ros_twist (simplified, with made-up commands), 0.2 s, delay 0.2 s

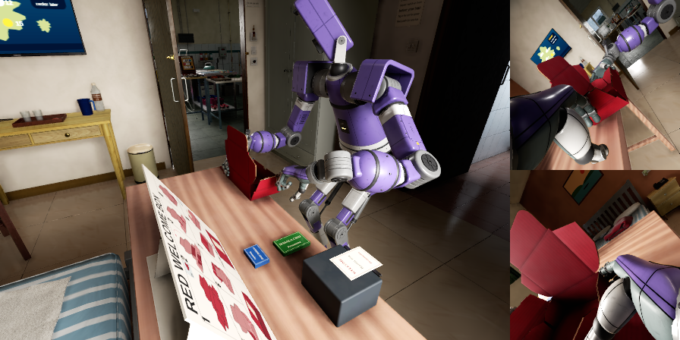R 514 -89 807, 0 97 -23, 100 0 1, 96, tips 16 -24 117, 21 111 121, 5 110 124, -12 109 121. L 491 223 830, 21 -31 -93, -17 92 -34, 38, tips 15 -22 124, 23 -74 125, 6 -75 125, -10 -41 65. Base. Camera 906 816 1254, -41 -81 -43, -89 46 -2

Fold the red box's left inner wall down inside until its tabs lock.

right_twist: {linear: {x: 0.000, y: 0.000, z: 0.000}, angular: {x: 0.00, y: 0.00, z: 0.00}}
right_gripper: {position: 0.096}
right_thumb: {thumb_x: 0.002, thumb_y: -0.016, thumb_z: -0.008}
right_index: {index_x: 0.000, index_y: 0.006, index_z: -0.001}
right_middle: {middle_x: -0.002, middle_y: 0.015, middle_z: -0.006}
right_ring: {ring_x: -0.001, ring_y: 0.012, ring_z: -0.004}
left_twist: {linear: {x: 0.007, y: -0.092, z: 0.049}, angular: {x: 0.00, y: 0.00, z: 0.00}}
left_gripper: {position: 0.046}
left_thumb: {thumb_x: 0.000, thumb_y: 0.000, thumb_z: 0.000}
left_index: {index_x: 0.000, index_y: 0.000, index_z: 0.000}
left_middle: {middle_x: 0.000, middle_y: 0.000, middle_z: 0.000}
left_ring: {ring_x: 0.000, ring_y: 0.000, ring_z: 0.000}
cmd_vel: {linear: {x: 0.000, y: 0.000}, angular: {z: 0.00}}
